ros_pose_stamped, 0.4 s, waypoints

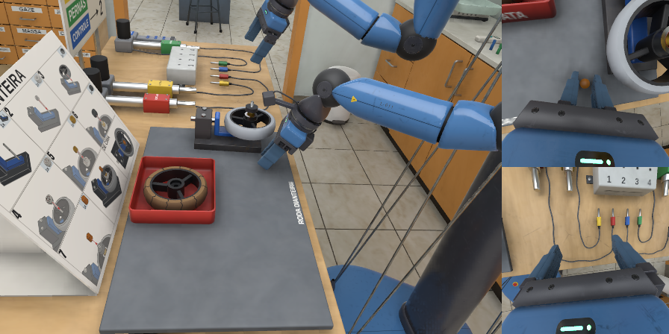R 474 -430 162, 40 -22 -89, 10 -96 28, 94. L 465 -67 32, 45 -16 -88, -33 -94 0, 27. Camera 617 651 532, -13 -80 -59, -99 9 10
right_pose: {position: {x: 0.4738, y: -0.4304, z: 0.1621}, orientation: {x: 0.969, y: 0.077, z: 0.195, w: 0.127}}
right_gripper: {position: 0.0940}
left_pose: {position: {x: 0.4648, y: -0.0673, z: 0.0316}, orientation: {x: 0.956, y: -0.161, z: 0.242, w: 0.041}}
left_gripper: {position: 0.0267}

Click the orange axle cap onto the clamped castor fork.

right_pose: {position: {x: 0.4738, y: -0.4305, z: 0.1621}, orientation: {x: 0.969, y: 0.077, z: 0.195, w: 0.127}}
left_pose: {position: {x: 0.4648, y: -0.0674, z: 0.0345}, orientation: {x: 0.956, y: -0.161, z: 0.242, w: 0.041}}
left_gripper: {position: 0.0000}
